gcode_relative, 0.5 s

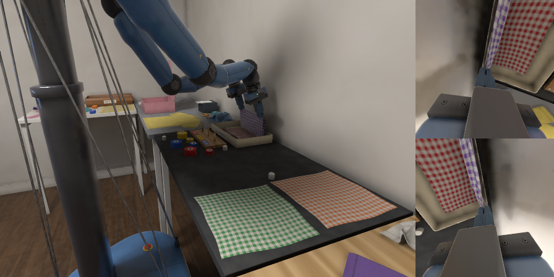R 655 108 897, 34 0 -94, 94 1 34, 2. L 654 301 897, 34 0 -94, -94 -1 -34, 2. Base. Camera 64 -836 1151, 31 89 -32, 94 -33 -1

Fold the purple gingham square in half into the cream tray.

T1 G91 G1 X-21.3 Y-0.3 Z-22.6 A0.0 B0.0 C0.0 S0.3
T2 G91 G1 X-21.4 Y-0.2 Z-22.1 A0.0 B0.0 C0.0 S0.0
